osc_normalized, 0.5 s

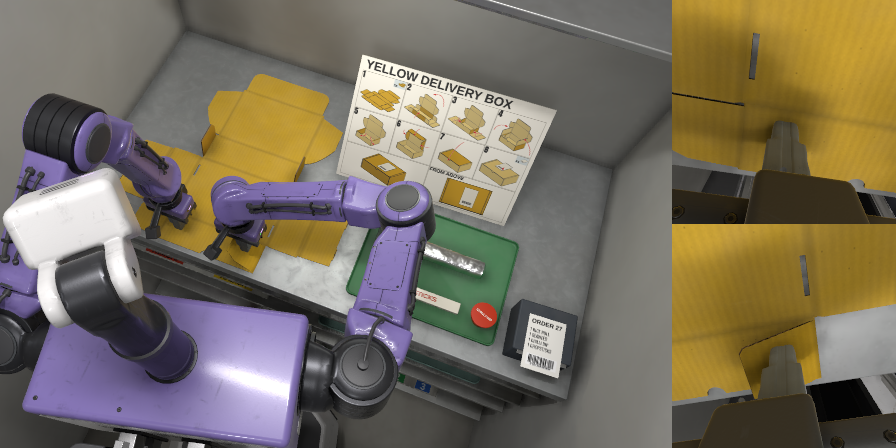R 387 19 37, 0 0 -100, -23 -97 1, 0. L 428 185 15, 0 1 -100, -24 -97 -1, 0. Base. Camera -74 -209 1186, 42 3 -91, 13 -99 3

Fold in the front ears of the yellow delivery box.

[-0.005, -0.010, -0.066, 0.000, 0.000, 0.000, 1.00, 0.119, 0.518, 0.112, 0.000, 0.000, 0.000, 1.00, 0.000, 0.000, 0.000]
